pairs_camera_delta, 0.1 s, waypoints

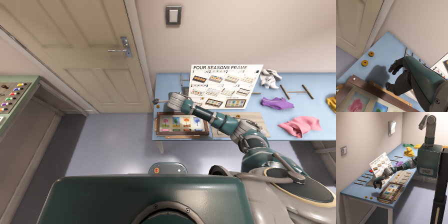R 22 -51 746, 0 46 89, -1 -89 46, 31, tips 15 24 124, 24 69 125, 6 70 125, -10 40 66, -21 39 59. Base. Head 0 62. Camera 1494, 0 -47 -88

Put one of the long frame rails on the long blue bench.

position x=+32 y=+23 z=-12 rotation rx=-0.6 ry=+0.1 rz=-0.1 thumb thumb_x=+0 thumb_y=+0 thumb_z=+0 index index_x=+0 index_y=+0 index_z=+0 middle middle_x=+0 middle_y=+0 middle_z=+0 ring ring_x=+0 ring_y=+0 ring_z=+0 little little_x=+1 little_y=+0 little_z=+0 | base forward=+0 left=+0 turn_left=+0.0 | head pan=-0.4 tilt=-0.1
